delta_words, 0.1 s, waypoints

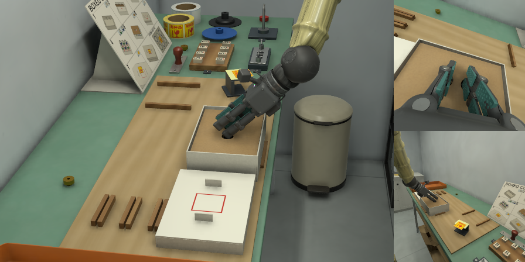R 54 723 1385, -70 70 12, 17 0 99, 27. Base. Camera 1614, -1 47 88, 100 3 0

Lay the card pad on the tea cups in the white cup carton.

R up 17 near 4 tipaway 0 open 1 B500500500
